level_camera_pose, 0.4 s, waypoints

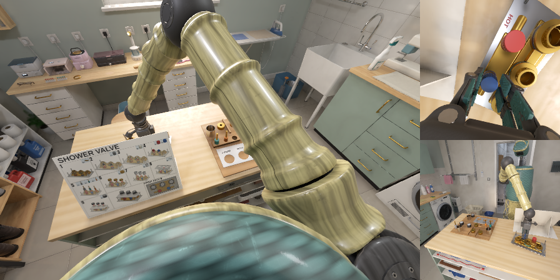R -328 693 542, 1 100 0, -28 0 96, 35. Base. Head -16 50. Camera 1615, 0 77 64, 100 0 0
R418673386501600500472500596035 B500500500 E500500

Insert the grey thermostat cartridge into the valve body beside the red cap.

R418673386501600500472500596043
